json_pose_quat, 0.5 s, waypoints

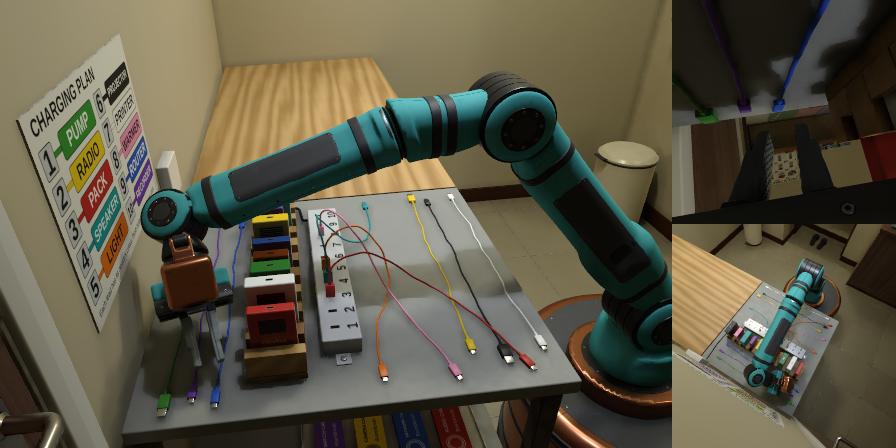R 927 221 848, -22 79 -58, -96 -26 0, 21. Base. Camera 774 774 1399, -6 -85 -53, -99 10 -4
{"arm": {"position": [0.927, 0.221, 0.848], "rotation": [0.278, -0.707, 0.539, 0.365], "gripper": 0.021}, "base": [0.000, 0.000, 0.000]}

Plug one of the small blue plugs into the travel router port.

{"arm": {"position": [0.921, 0.248, 0.817]}}
